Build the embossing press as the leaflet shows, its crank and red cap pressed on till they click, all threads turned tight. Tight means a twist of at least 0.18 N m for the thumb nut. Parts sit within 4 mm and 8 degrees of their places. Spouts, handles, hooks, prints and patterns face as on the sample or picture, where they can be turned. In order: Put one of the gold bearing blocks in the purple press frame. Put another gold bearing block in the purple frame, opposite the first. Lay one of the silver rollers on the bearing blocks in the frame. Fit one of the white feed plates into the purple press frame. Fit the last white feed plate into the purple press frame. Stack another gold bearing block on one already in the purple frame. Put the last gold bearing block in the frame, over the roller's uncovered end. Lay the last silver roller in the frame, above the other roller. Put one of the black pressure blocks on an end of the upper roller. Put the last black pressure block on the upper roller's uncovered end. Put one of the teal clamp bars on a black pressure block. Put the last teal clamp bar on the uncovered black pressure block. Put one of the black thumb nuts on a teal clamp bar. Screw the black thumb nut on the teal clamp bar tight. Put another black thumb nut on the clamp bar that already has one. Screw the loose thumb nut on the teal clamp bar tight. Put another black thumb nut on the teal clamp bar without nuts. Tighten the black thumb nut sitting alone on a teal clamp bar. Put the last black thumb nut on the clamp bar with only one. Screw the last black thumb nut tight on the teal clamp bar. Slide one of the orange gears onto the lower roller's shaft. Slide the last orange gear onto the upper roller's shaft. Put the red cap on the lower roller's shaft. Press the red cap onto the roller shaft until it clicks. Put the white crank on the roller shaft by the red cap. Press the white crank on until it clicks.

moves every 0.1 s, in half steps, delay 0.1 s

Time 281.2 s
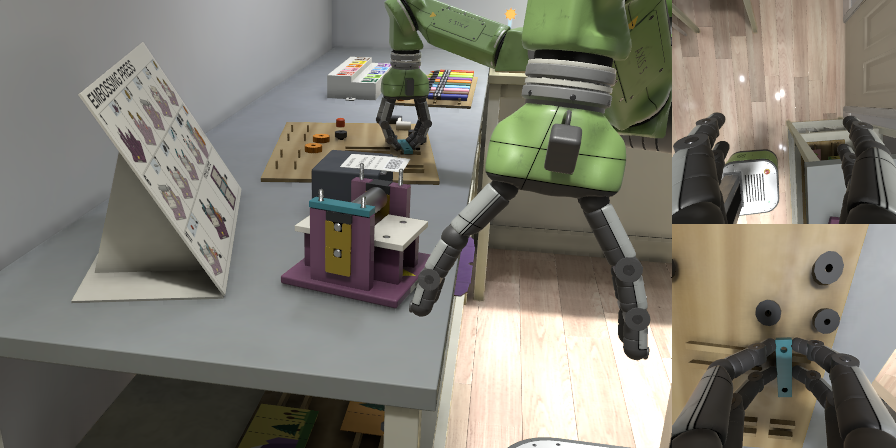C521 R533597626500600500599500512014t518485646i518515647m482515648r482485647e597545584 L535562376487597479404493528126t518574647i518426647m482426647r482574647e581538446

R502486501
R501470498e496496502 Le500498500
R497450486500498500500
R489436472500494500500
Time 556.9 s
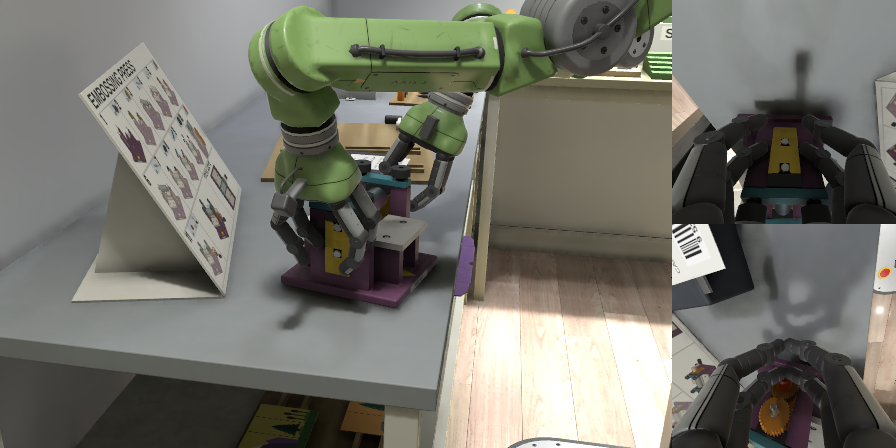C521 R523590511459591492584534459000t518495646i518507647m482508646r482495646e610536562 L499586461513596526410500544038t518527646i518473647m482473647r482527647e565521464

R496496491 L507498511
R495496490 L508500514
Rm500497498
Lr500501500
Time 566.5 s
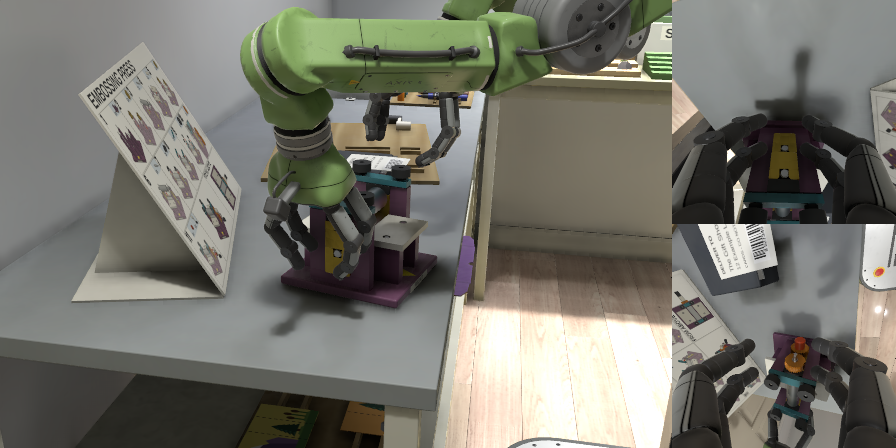C521 R523562514460591492586534462063t519461647i518539646m482540647r482461646e608532561 L497586458513596527410500544038t518527646i518473647m482473647r482528647e563520463

R508460568509480496500
R509480590512474496500
R510494599515470495500
R510502604515468495500
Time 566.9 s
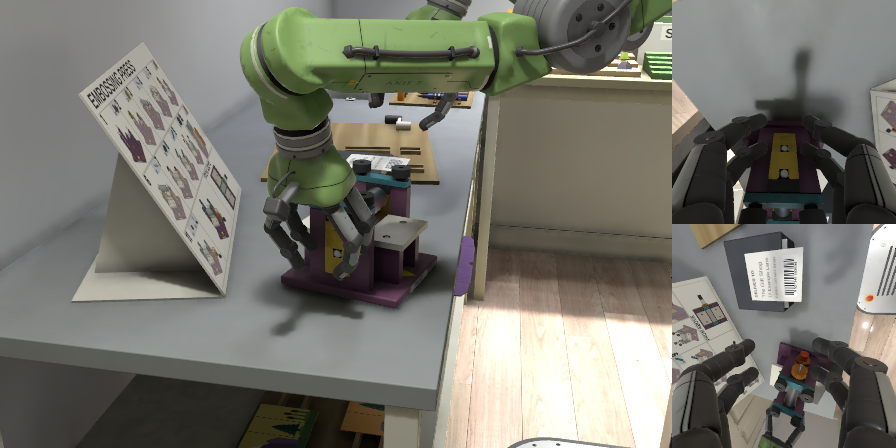C521 R524558531464593492592534481063t519461647i518539646m482540647r482461646e612530566 L497586458513596527410500544038t518527646i518473647m482473647r482528647e563520463

R510506604515468495500
R510508604515468495500
R510508604515468495500
R510510604513466494500
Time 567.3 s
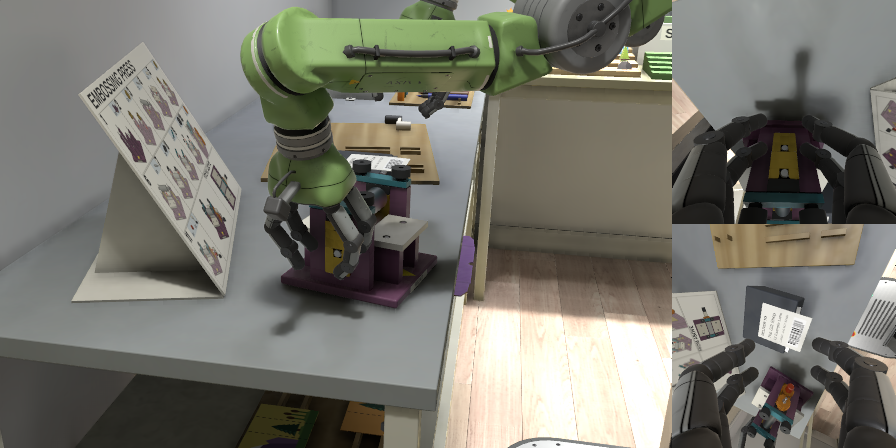C521 R526560556470595493595530511063t519461647i518539646m482540647r482461646e617528569 L497586458513596527410500544038t518527646i518473647m482473647r482528647e563520463

R510510604513466494500
R510510604513468494500
R510510604513468494500
R510508604513466494500
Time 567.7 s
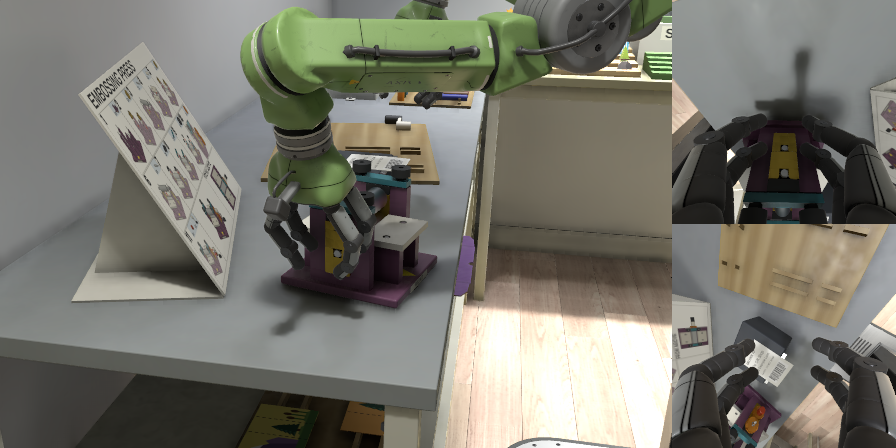C521 R528562576475597494591525533063t519461647i518539646m482540647r482461646e616526570 L497586458513596527410500544038t518527646i518473647m482473647r482528647e563520463

R511508602511466493500
R510510604510466495500
R510510604510466495500
R510508604510466495500
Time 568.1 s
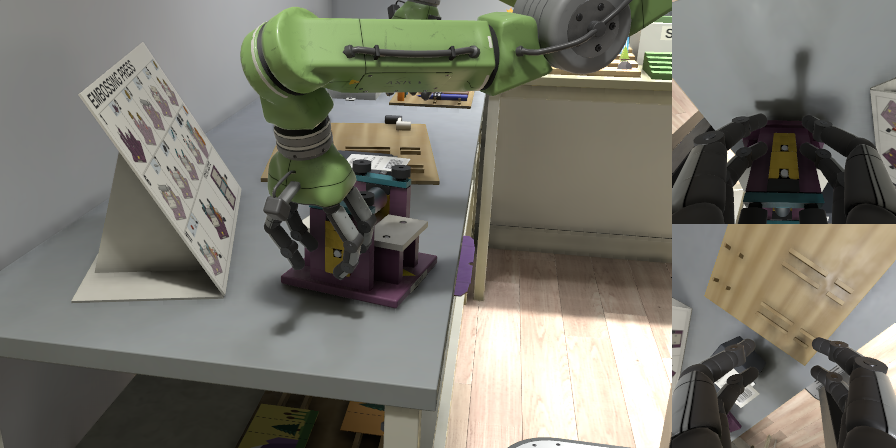C521 R530565602482598495578517560063t519461647i518539646m482540647r482461646e610524573 L497586458513596527410500544038t518527646i518473647m482473647r482528647e563520463

R510508604510466492500
R510508604510466492500
R510508604509466494500
R509510601508466495500
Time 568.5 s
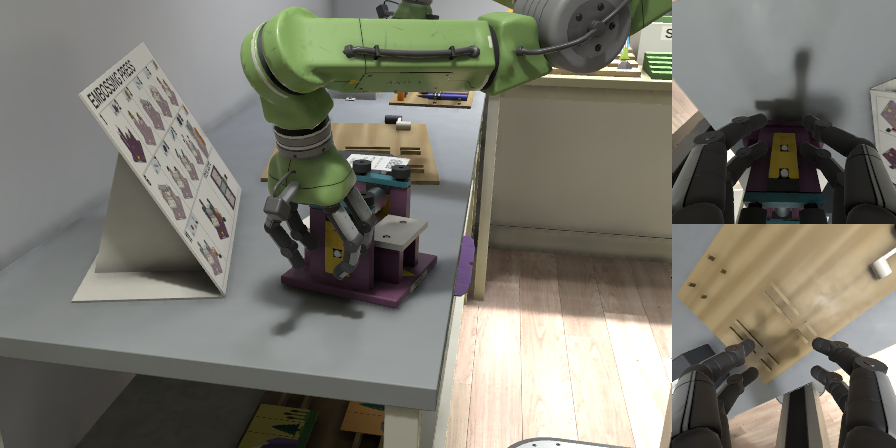C521 R532567624488599497561510579063t519461647i518539646m482540647r482461646e602520581 L497586458513596527410500544038t518527646i518473647m482473647r482528647e563520463

R510516599508466495500
R509526597507466492500
R509538594507468492500
R508546591506470494500
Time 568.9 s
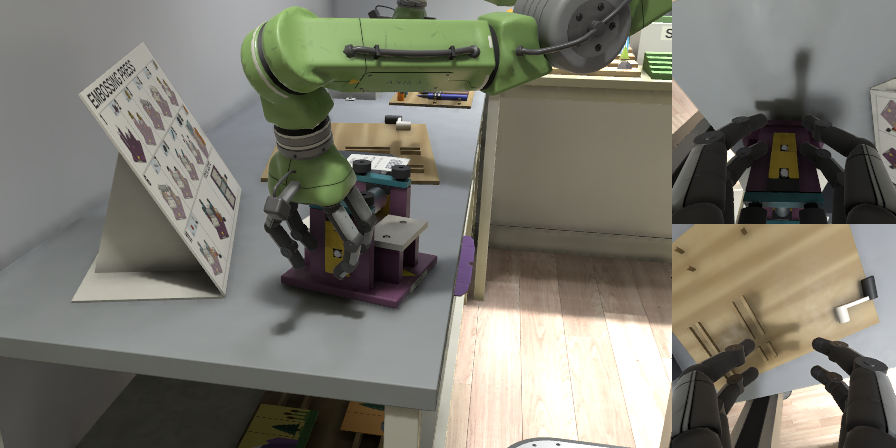C521 R534572643493600498542505590063t519461647i518539646m482540647r482461646e594517593 L497586458513596527410500544038t518527646i518473647m482473647r482528647e563520463

R508548591506470494500
R507546589506470494500
R506544583503472495500
R505538569502476497500
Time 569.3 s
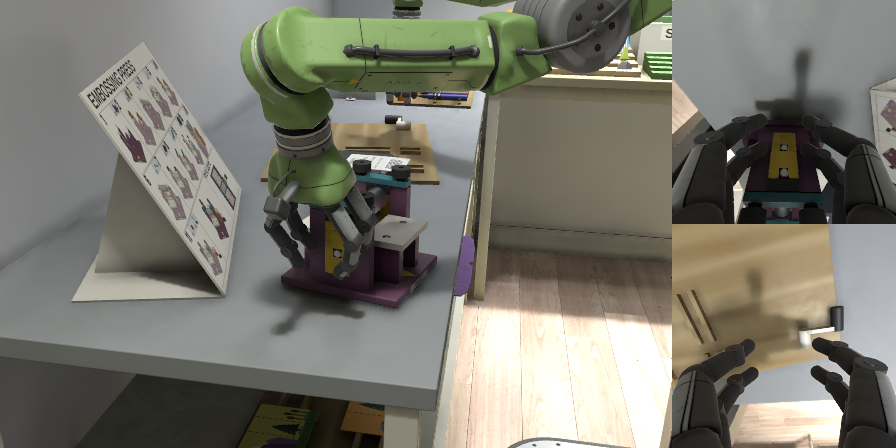C521 R535583663499600498522502598063t519461647i518539646m482540647r482461646e587513606 L497586458513596526410500544038t518527646i518473647m482473647r482528647e563521463

R505526545504484498500
R504514524504490500500
R500504507 L502500497
hold
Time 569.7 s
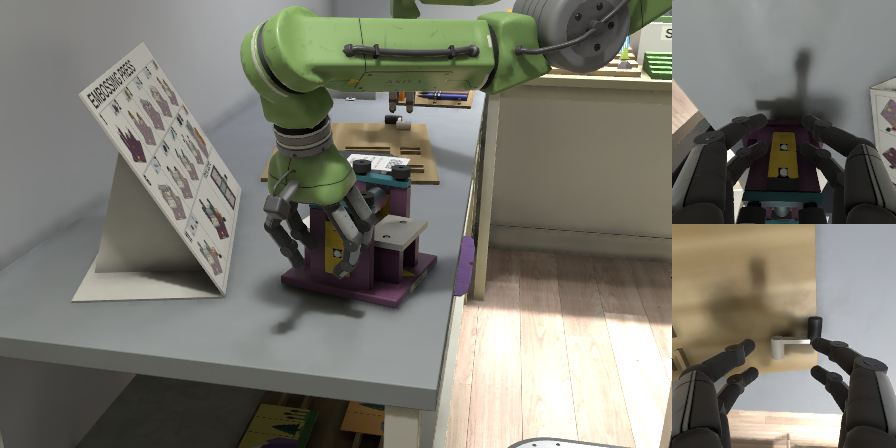C521 R536587670500600499513501599063t519461647i518539646m482540647r482461646e585512611 L497586458513596526410500544038t518527646i518473647m482473647r482528647e563521463

hold
hold
hold
R501498498
hold
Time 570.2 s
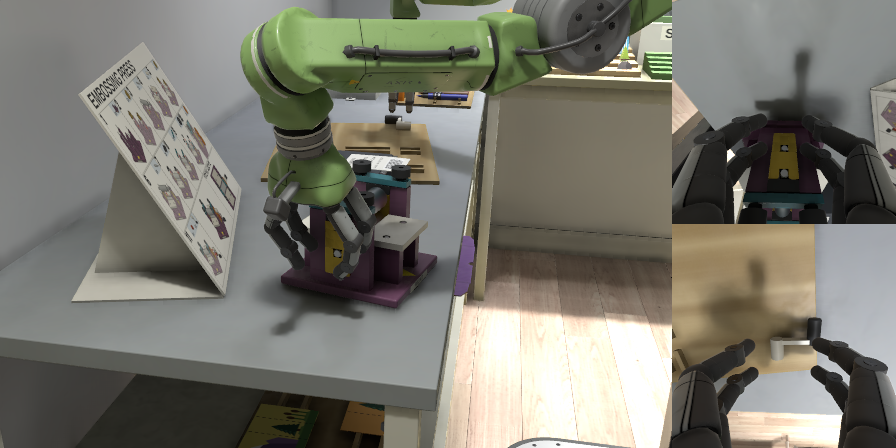C521 R536587670500600500513500599063t519461647i518539646m482540647r482461646e585512611 L497586458513596526410500544038t518527646i518473647m482473647r482528647e563520463

R500498496
hold
hold
hold
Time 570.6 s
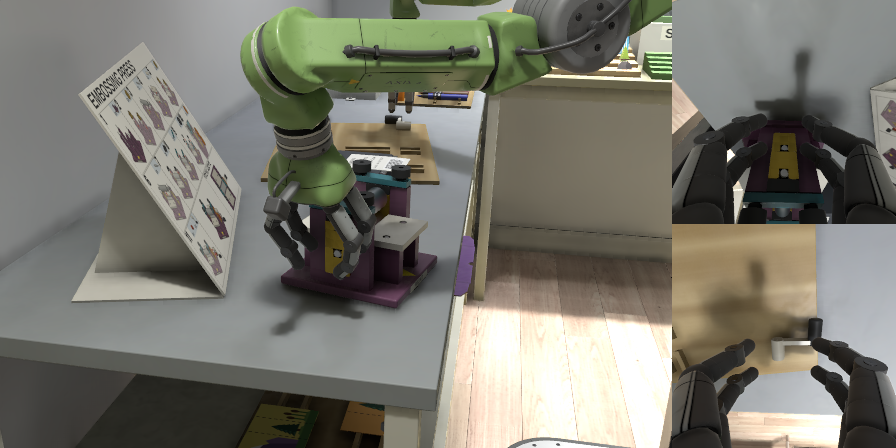C521 R535587669500600500513500599063t519461647i518539646m482540647r482461646e585512611 L497586458513596526410500544038t518527646i518473647m482473647r482528647e563520463

Rt500517500i500515500m500487500r500508500
R503498499t500517502i500513500m500489501
Rt500517501i500511500m500489501
Rt500518499i500507500m500489500
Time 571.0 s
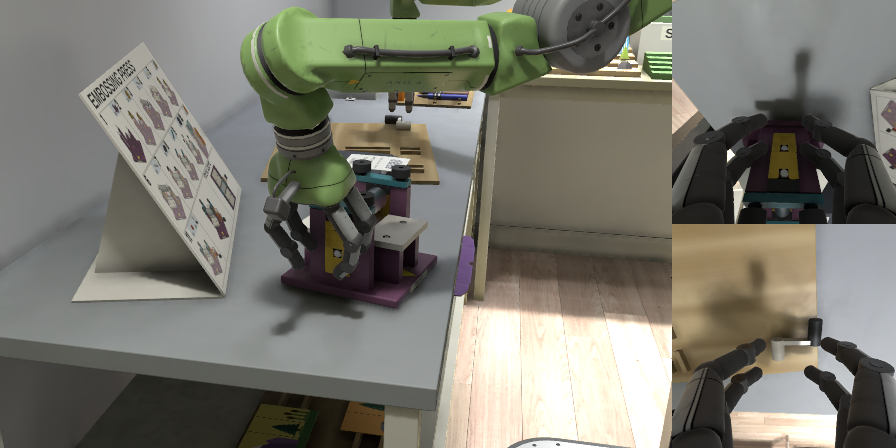C521 R535587669500600500513500599059t519477648i518551647m482530647r482467646e585512611 L497586458513596526410500544038t518527646i518473647m482473647r482528647e563520463

Rt500515498i500506501m500488499
Rt500510499i500505501m500488499
Ri500505501
Ri500505500
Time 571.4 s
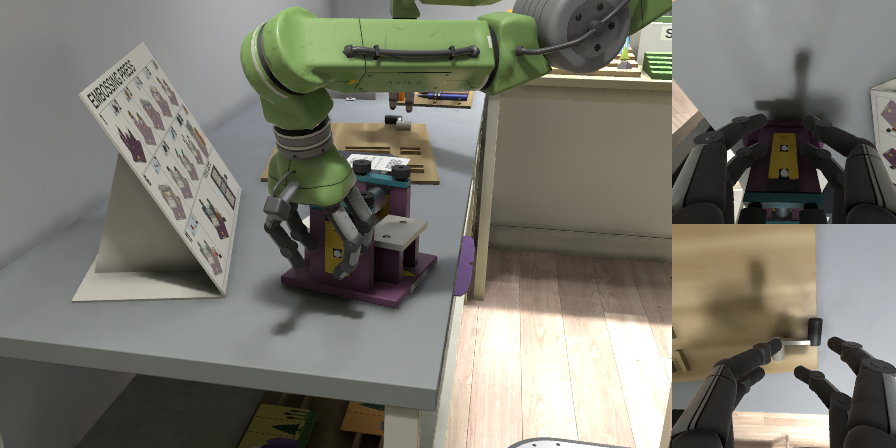C521 R535587669500600500513500599051t519491647i518558648m482517647r482468646e585512611 L497586458513596526410500544038t518527646i518473647m482473647r482528647e563520463

Ri500506500m500498500
Ri500506500
Ri500506500
Ri500506500
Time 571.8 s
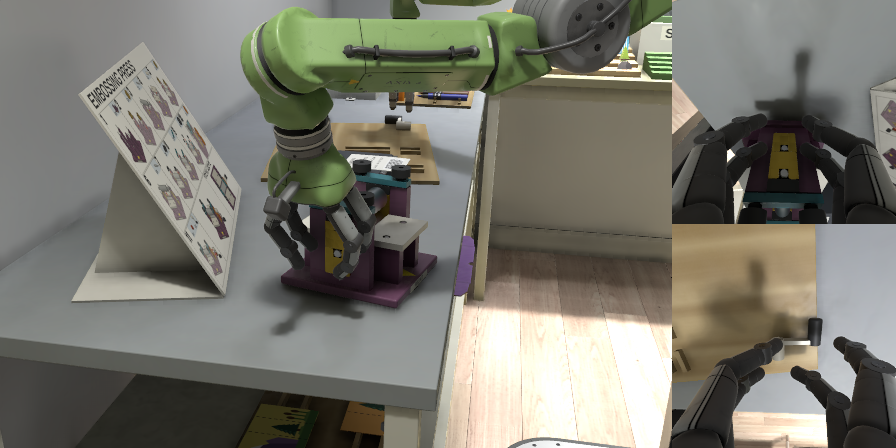C521 R535587669500600500513500599060t519492647i518568648m482515647r482468646e585512611 L497586458513596526410500544038t518527646i518473647m482473647r482528647e563520463

R501500498i500505499
R501508498i500504499
R499518497i500503499
R499528497499500497500
R499534497i500501500
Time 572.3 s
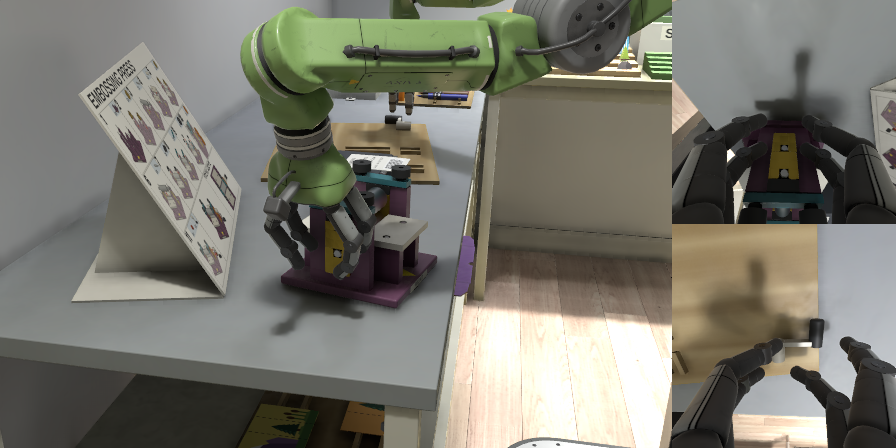C521 R535591669501600500513500599064t519492647i518572647m482515647r482468646e584512612 L497586458513596526410500544038t518527646i518473647m482473647r482528647e563520463

R501534498
R503530499
R504520498
R505510496
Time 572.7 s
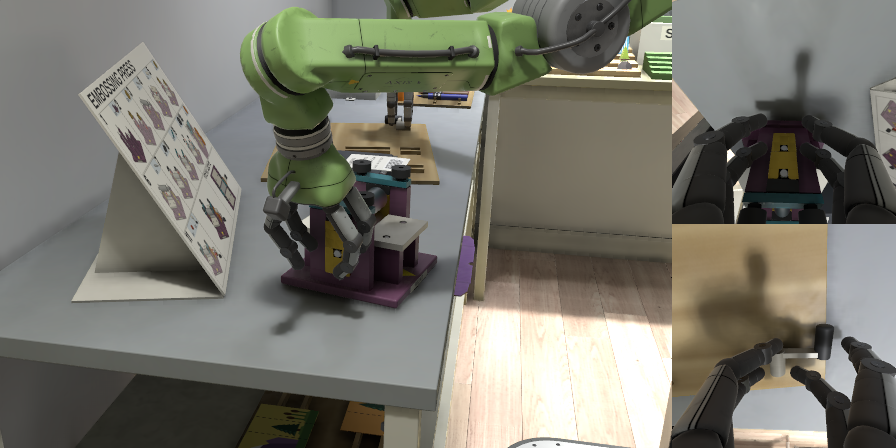C521 R535597669501600499513501599065t519492647i518572647m482515647r482468646e583513613 L497586458513596526410500544038t518527646i518473647m482473647r482528647e563521463

hold
R503498499
hold
hold
Ri500498499m500491499r500509500
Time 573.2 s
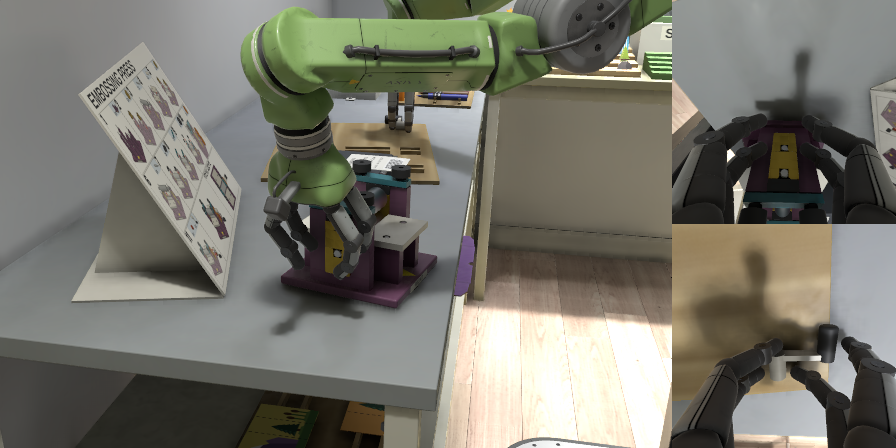C521 R535598669501600500513500599065t519492647i518572647m482515647r482468646e583514613 L497586458513596526410500544038t518527646i518473647m482473647r482528647e563521463

hold
Ri500498500r500509500
Ri500495500
Rm500495499r500508500
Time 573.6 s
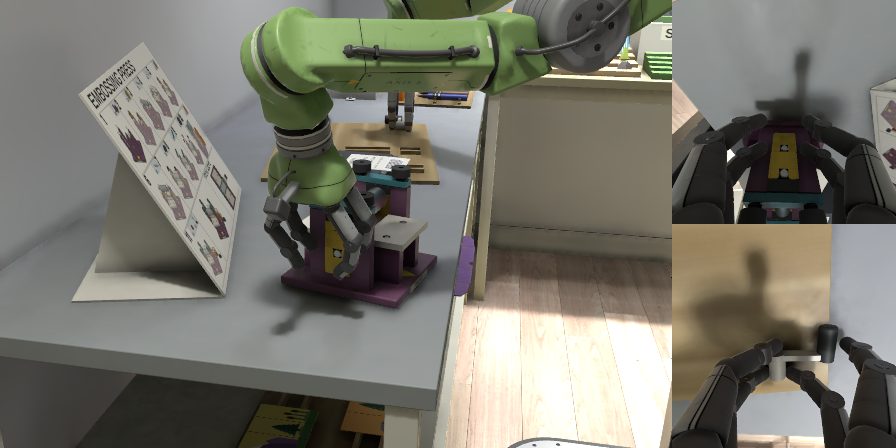C521 R535598669501600500513500599060t519492647i518567646m482509646r482475647e583514613 L497586458513596526410500544038t518527646i518473647m482473647r482528647e563520463

Ri500495500m500493497r500510499
Rm500491496r500511498
Rm500489495r500513497
Ri500498501m500487494r500514496
Ri500497502m500486494
hold
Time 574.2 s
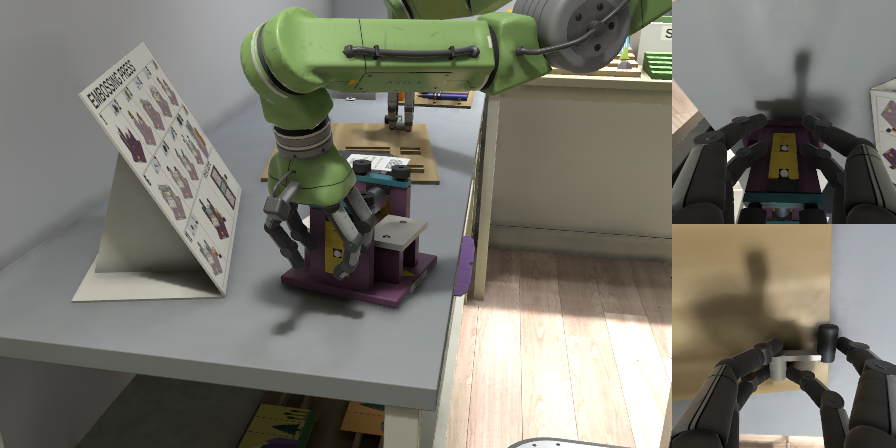C521 R535598669501600500513500599057t519492647i518565647m482508646r482477648e583514613 L497586458513596526410500544038t518527646i518473647m482473647r482528647e563520463

hold
R503496499501502503500
R503490499
R503480499
R501472498
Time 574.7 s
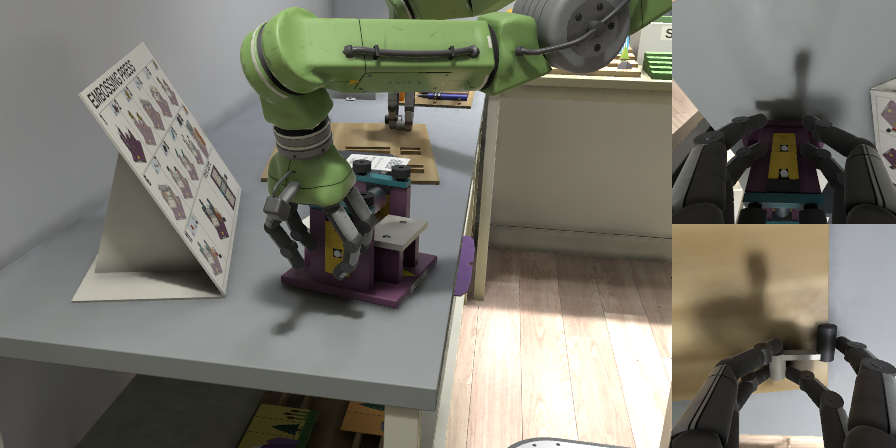C521 R536597669500600500514500599057t519492647i518564648m482508646r482477648e584514612 L497586458513596526410500544038t518527646i518473647m482473647r482528647e563521463

R501474498
R502480497
R503488499
hold
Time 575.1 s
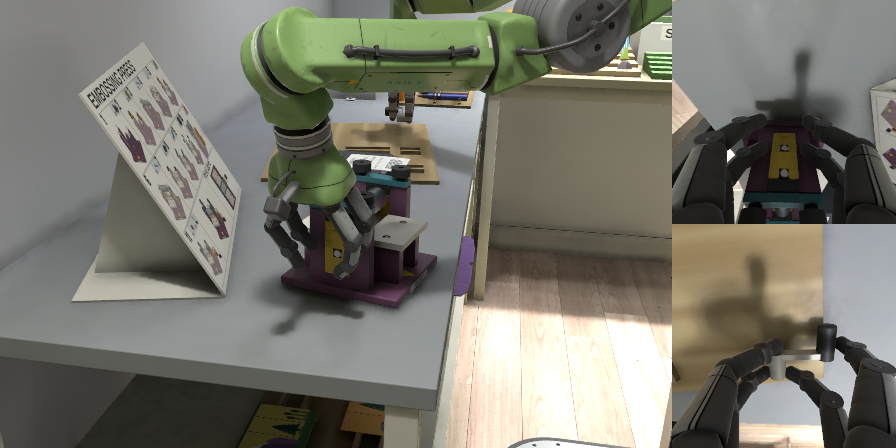C521 R536592669500600500514500599057t519492647i518564648m482508646r482477648e584513611 L497586458513596526410500544038t518527646i518473647m482473647r482528647e563520463

hold
R501498498
R501496498 L503498499
R500484496 L501488498
R502470489500504500500 L501480498
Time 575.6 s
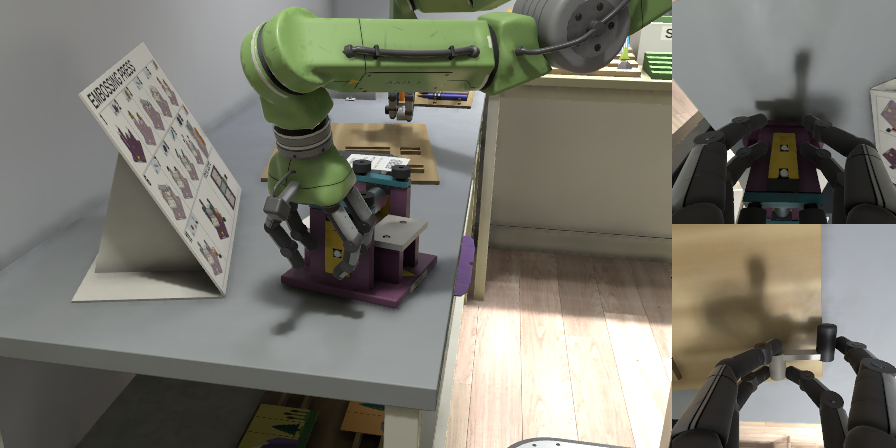C521 R535591669500600500514500599057t519492647i518564648m482508646r482477648e585513611 L497585458513596526410500544038t518527646i518473647m482473647r482528647e563520463

R500454469500510500500 L502476497
R499444448500518500500 L502476497
R496442425500524500500 L502484497
R495446408500530500500
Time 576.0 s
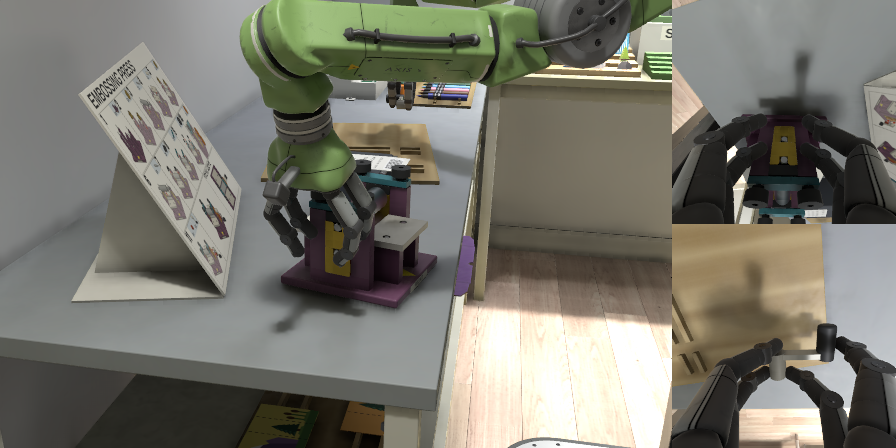C521 R535580659499600500526500597057t519492647i518564648m482508646r482477648e588515602 L497581458513596526410500544038t518527646i518473647m482473647r482528647e563519463

R495448404500534500500
R495452404498534499500
R495458404498534499500
R494466401498534499500
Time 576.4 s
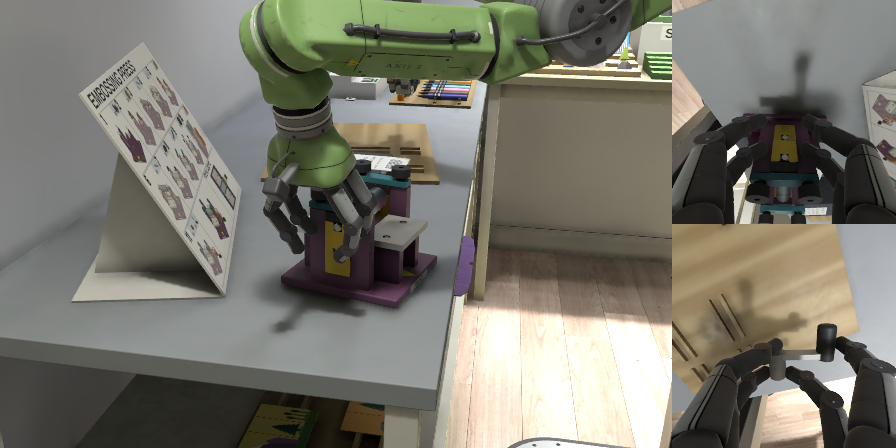C521 R534571640499600501547499589057t519492647i518564648m482508646r482477648e594516589 L497581458513596526410500544038t518527646i518473647m482473647r482528647e563519462

R494476398498534499500
R493486395498536499500
R494492394498538499500
R494494394498536499500
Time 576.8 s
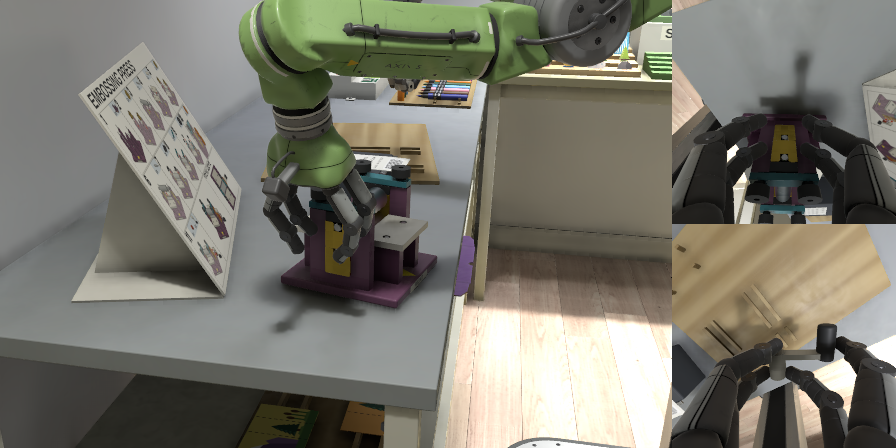C521 R532566618500600502568499573057t519492647i518564648m482508646r482477648e600518580 L497581458513596526410500544038t518527646i518473647m482473647r482528647e563519462

R493494391498536499500
R494494394500536500500
R494494394500538500500
R494494394497538501500
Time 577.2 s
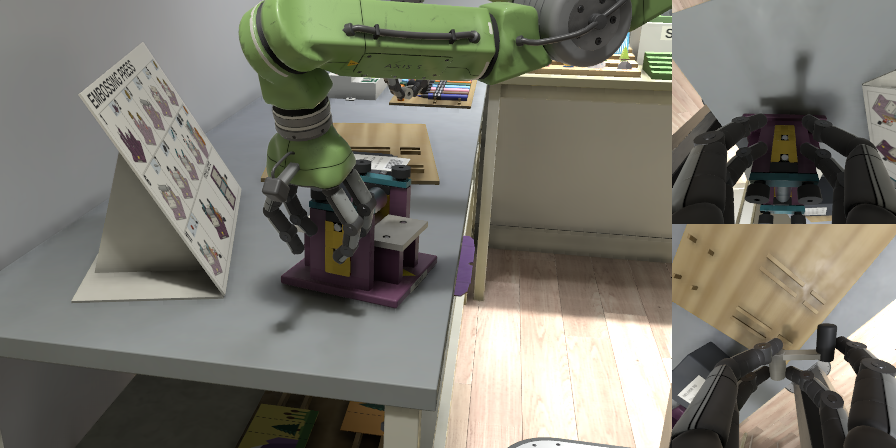C521 R531565595500600502586499552057t519492647i518564648m482508646r482477648e603521573 L497581458513596526410500544038t518527646i518473647m482473647r482528647e563519462

R494492394497536501500
R496492395498536499500
R493492395500536500500
R493494395499536502500
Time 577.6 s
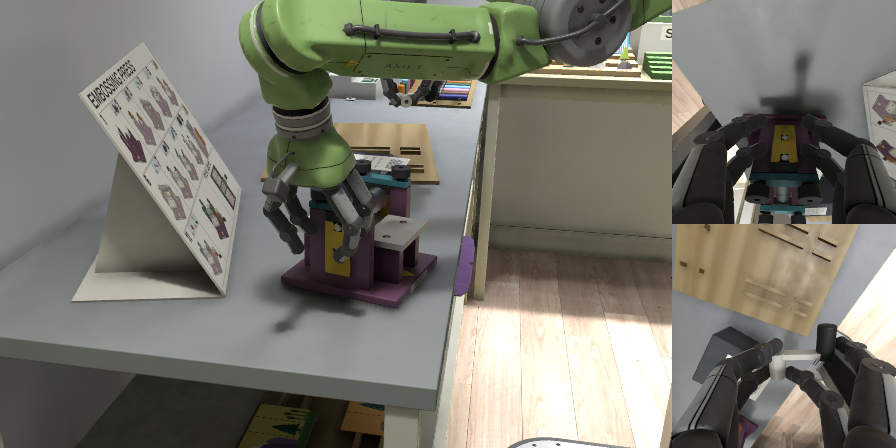C521 R529563571501600502597499526057t519492647i518564648m482508646r482477648e603522569 L497581458513596526410500544038t518527646i518473647m482473647r482528647e563519462

R494494394497536501500e481496477
R494492394497538501500e478490475
R495492396499536502500e474490473
R495494396500536500500e470490468
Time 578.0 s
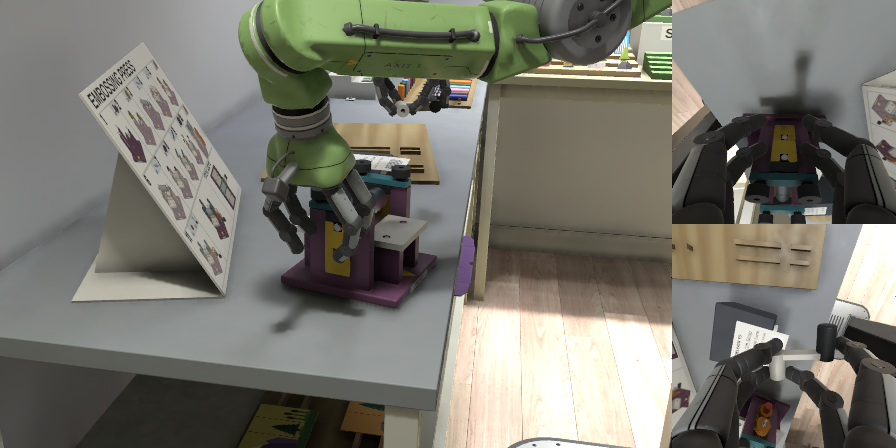C521 R527562548500600502600500498057t519492647i518564648m482508646r482477648e598521564 L497581458513596527410500544038t518527646i518473647m482473647r482528647e563518462

R493494395498536499500e466490463 Le500506500
R493498395497536501500
R494506401499536502500
R495514411499532502500
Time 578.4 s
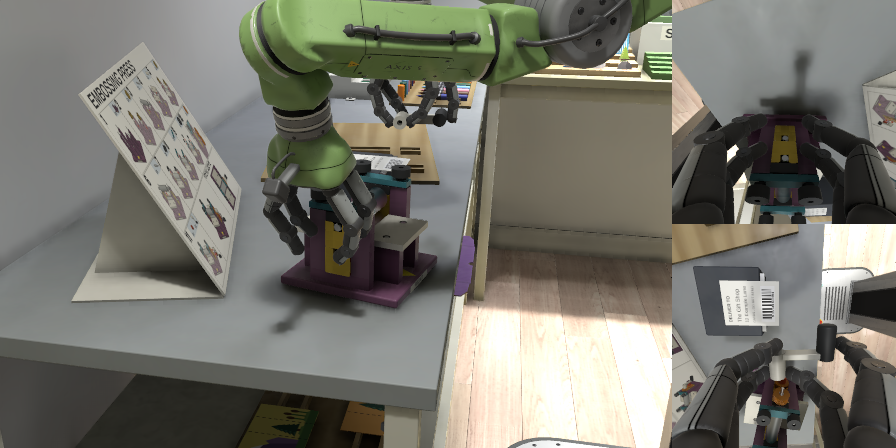C521 R526562525501600503596500471057t519492647i518564648m482508646r482477648e591520555 L497581457513596526410500544038t518527646i518473647m482473647r482528647e563519462

R498530433499524502500
R499546460497514501500
R499558483497506501500
R499560497
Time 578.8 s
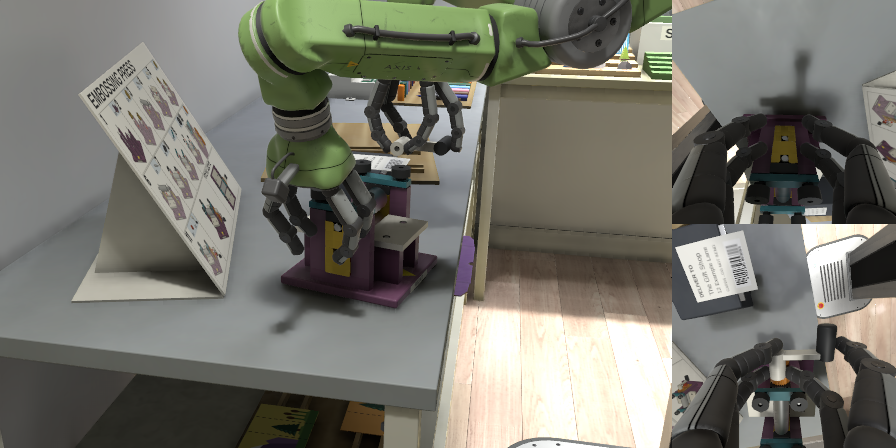C521 R525571511501600503590500456057t519492647i518564648m482508646r482477648e588524550 L497581457513596527410500544038t518527646i518473647m482473647r482528647e563519463

R502548504
R502532504 L502498501
R501514503
hold
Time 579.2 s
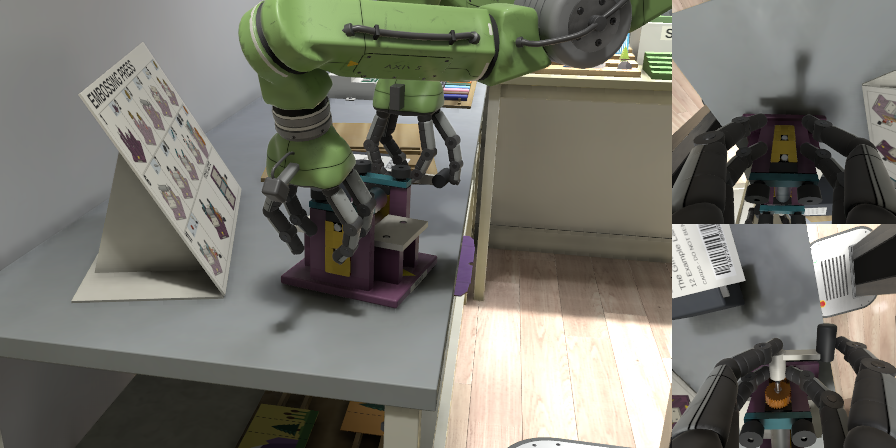C521 R525579511501600502590500456057t519492647i518564648m482508646r482477648e589527551 L497581457513596527410500544038t518527646i518473647m482473647r482528647e563519462

hold
hold
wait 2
R502498504
hold
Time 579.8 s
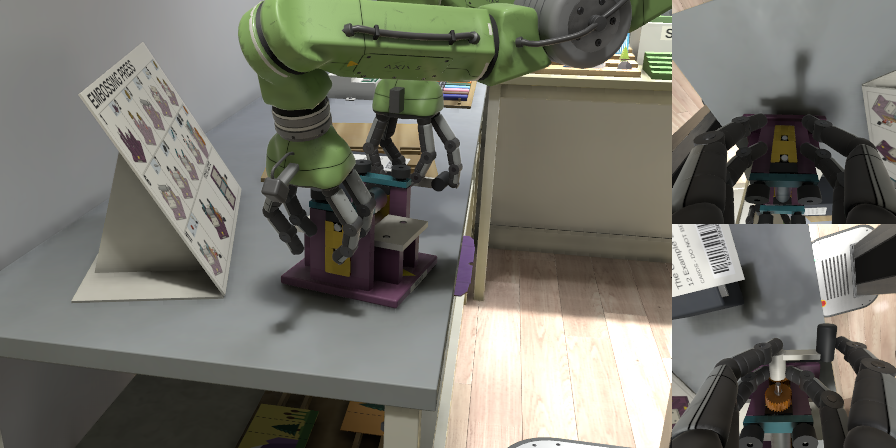C521 R525579512501600502590500456057t519492647i518564648m482508646r482477648e590527551 L497581457513596527410500544038t518527646i518473647m482473647r482528647e563519462

hold
hold
R501500498
R499500495
R495498490
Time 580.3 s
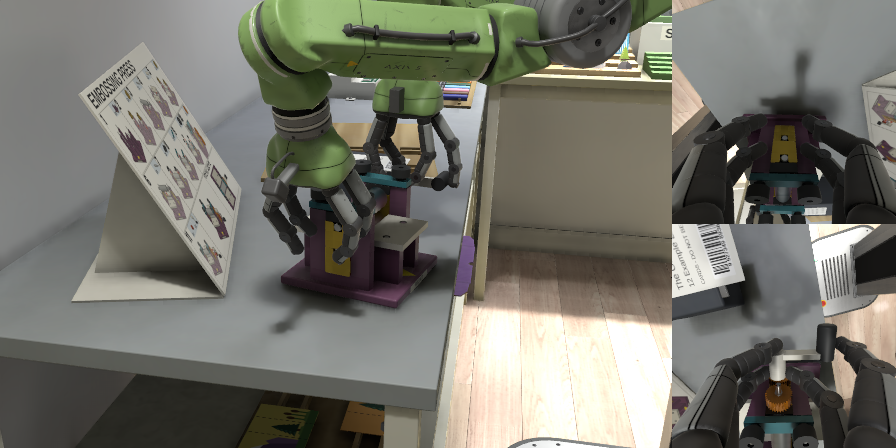C521 R525579511501600502590500456057t519492647i518564648m482508646r482477648e589527550 L497581457513596527410500544038t518527646i518473647m482473647r482528647e563519462

R494498487
R495500485
R497500486499500502500
R497498489
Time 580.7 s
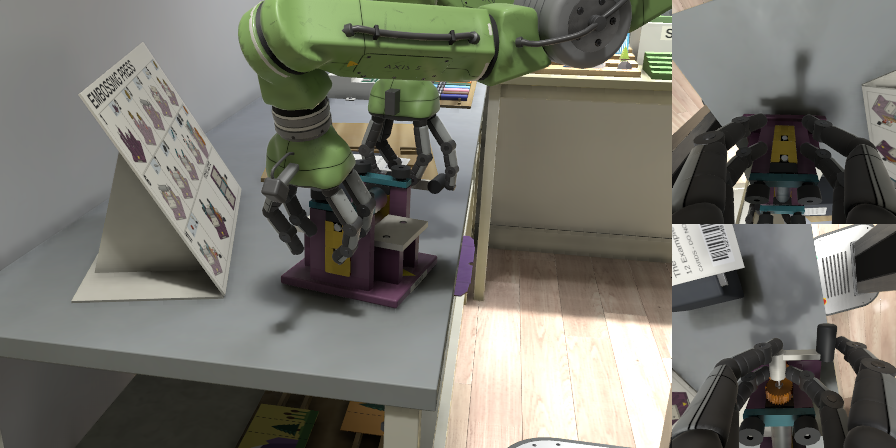C521 R523579508501600502590500456057t519492647i518564648m482508646r482477648e587526548 L497581457513596527410500544038t518527646i518473647m482473647r482528647e563519462

R499498495
hold
hold
Ri500503500m500504500r500495500
